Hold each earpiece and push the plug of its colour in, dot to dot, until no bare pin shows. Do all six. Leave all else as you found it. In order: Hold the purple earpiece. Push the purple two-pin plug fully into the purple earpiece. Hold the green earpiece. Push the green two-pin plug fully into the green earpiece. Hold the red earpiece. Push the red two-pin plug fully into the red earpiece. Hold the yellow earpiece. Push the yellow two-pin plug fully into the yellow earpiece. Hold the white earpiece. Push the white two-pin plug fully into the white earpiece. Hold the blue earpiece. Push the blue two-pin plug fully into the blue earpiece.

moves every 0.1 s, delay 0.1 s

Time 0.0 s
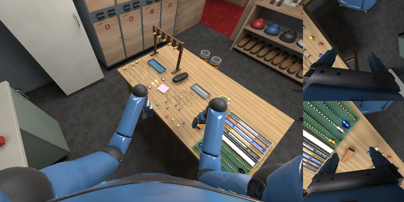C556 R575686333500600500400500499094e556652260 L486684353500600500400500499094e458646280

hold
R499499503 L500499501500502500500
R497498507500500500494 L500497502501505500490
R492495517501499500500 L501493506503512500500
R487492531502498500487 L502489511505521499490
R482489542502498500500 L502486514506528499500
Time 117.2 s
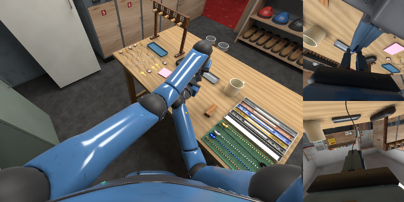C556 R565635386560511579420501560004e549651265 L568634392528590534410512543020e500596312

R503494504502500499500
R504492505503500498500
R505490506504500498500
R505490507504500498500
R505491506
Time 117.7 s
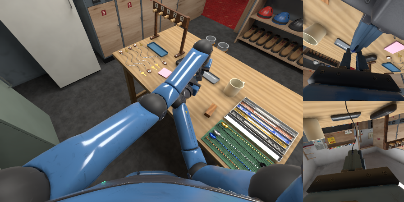C556 R566633387560509579420501560004e549651266 L568633393529589536410512543020e500596312

R504492505503500498500
R504492505
hold
R503495504502500499500
R502497502501500499500
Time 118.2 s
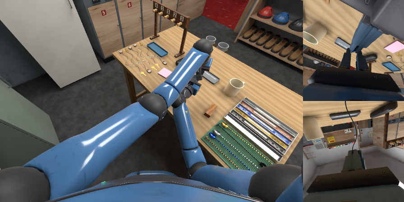C556 R566633387560507580420501560004e549651266 L569632393530588536410513543020e500596312

R500501500500500500500
R498504498499500501500
R498504497498500501500
R499503498499500501500
R499502499
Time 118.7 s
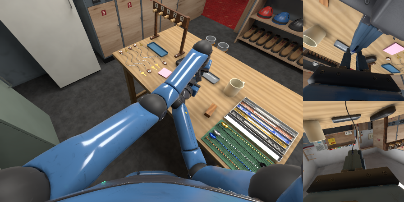C556 R565635386560511579420501560004e549651265 L568634392528590534410512543020e500596312

hold
hold
R500500500500500500510
R500499500500500500505
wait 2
R498500499 L502499499500501500500
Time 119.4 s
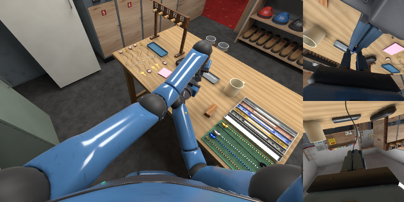C556 R565635386561511579421500561013e549651265 L567634392528590534410512543020e500596312

R497500497 L502498500501503500500
R500500494498497500500 L497497503501508502500
R504501493497493502509 L493498503501514503500
R515504495496488503500 L489499499500518504500
R527506497494485504500 L486501496499520506500
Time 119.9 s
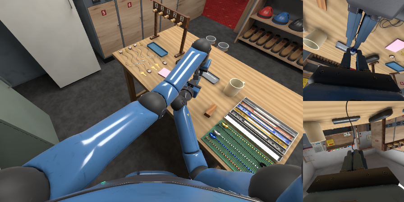C556 R565635384556513582417500556009e550652262 L567633392530590531416509554020e499595313

R535506498492484504515 L485504491498520509500
R539506498492485503500 L488505482495517511500
R549508501492488501500 L487508472492515514500
R503499498500501500500 L504498501501498499500
R478495500504506501506
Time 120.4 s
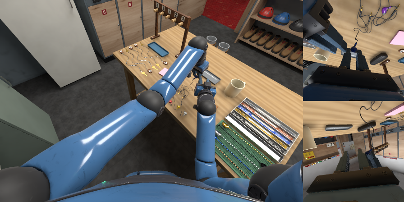C556 R578638382523527594403499525024e555653254 L563636387527594518436503577020e499595314

R484497500 L501497508
hold
L496500501
hold
L501500499
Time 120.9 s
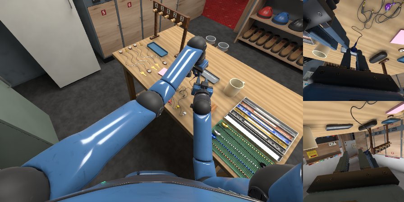C556 R571637383528524593404497529030e554653254 L565633391533591525431505572020e498595314

L502500499
R501499500
hold
hold
L500500499
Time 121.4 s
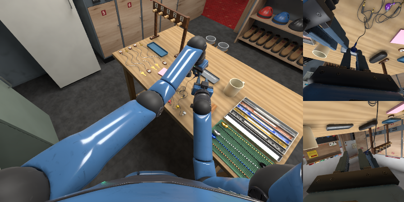C556 R571637383528524593404497529030e553653254 L565633391533591525431505572020e498595314

hold
hold
hold
hold
hold
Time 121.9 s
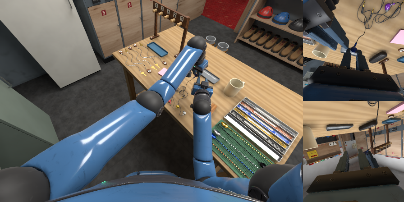C556 R571637383528524593404497529030e553653254 L565633391533591525431505572020e497595314

R502500498
R505500497500499500500
R513501494499497500500
R521504491498493500500
R525506490496489500500 L499500498499501501500
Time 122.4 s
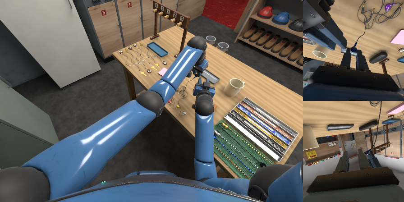C556 R574637381526524593404497527030e554653253 L565634391533591525431505572020e498595314

R527507491495486500500 L499501496499502502500
R527508492495483500503 L498501494498502503500
R530510493495480499500 L495505483495506507500
R532510493495478498500 L492508470491512513500
R525507494496483499500 L489512460489516518500
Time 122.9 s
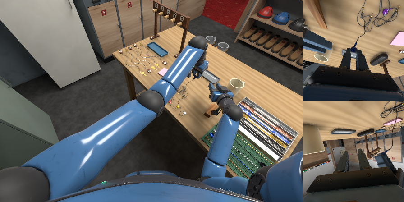C556 R589641377499532595400499499030e557653255 L564635387528594519435504576020e498595314

R514503496497490499500 L488513454488517522500
R505501498498495499500 L487514453490517523500
L487515455492517521500
L489523465494513516500
L493529477497508509500
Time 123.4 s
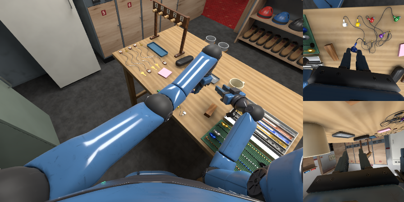C556 R596644375482537591402500481033e563652261 L557642364494600498460500592020e505593308

R500500500 L496536489500504502500
L499540496501502497500
L499538499501500496500
L500534500501500497500
L500526500501500498500
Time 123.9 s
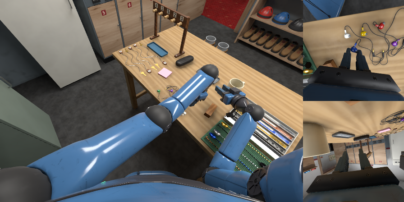C556 R596644375483537591402500481033e563652261 L556662357489599497467499595020e504603304

L500517500
L500509500
L501504500501500500513
hold
hold
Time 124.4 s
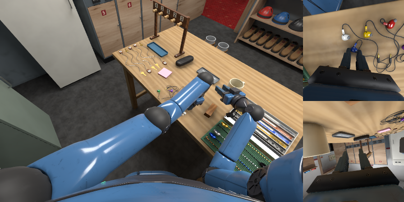C556 R596644375483537591402500481033e563652261 L556670358491600498467499595020e504604303

hold
hold
hold
L500498500
L499495500500500499500
L496488500501500497500
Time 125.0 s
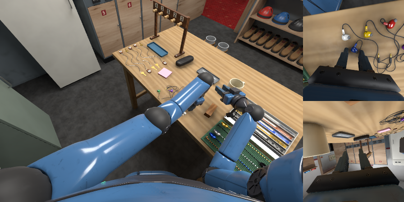C556 R596644375483537591402500481033e563652261 L556670357491600498467498595033e504604303

L491484499502500494500
L484485498503500490500
L479487498504500487500
L478489498504500487500
L475488498505500485500
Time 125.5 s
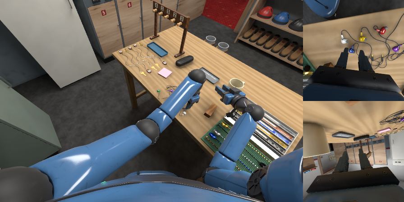C556 R596644375483537591402500481033e563652261 L550663357505600503467499595033e493621298

L470487497506500480500
L465486497507499477500
L459484496508499474500
L455482496510500471500
L456482496510500472500
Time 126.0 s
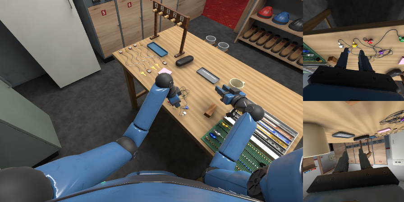C556 R596644375483537591402500481033e563652261 L532655355542589516466500594033e470641287

L461483496509499474500
L472488497506499481500
L484493499504500489500
L493497500502500495500
hold
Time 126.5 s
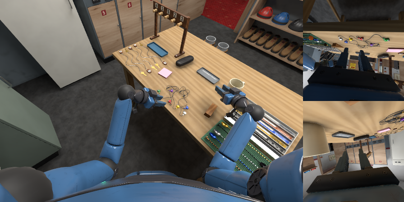C556 R596643375483537591402500481033e563652261 L515648354573563527466500594033e453650271

hold
hold
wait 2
L499501500
hold
hold
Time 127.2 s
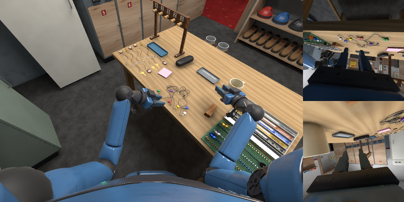C556 R596644375483537591402500481033e563652261 L514648354574562527465500594033e452650270

hold
hold
hold
hold
hold
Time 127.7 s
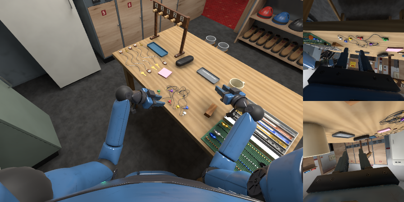C556 R596644375483537591402500481033e563652261 L514648354574562527465500594033e452650270

hold
hold
hold
hold
hold
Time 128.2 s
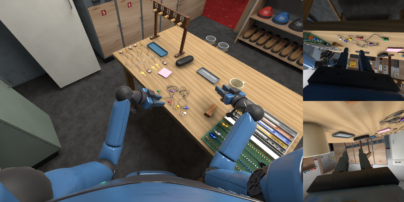C556 R596644375483537591402500481033e563652261 L514648354574562527465500594033e452650270

done
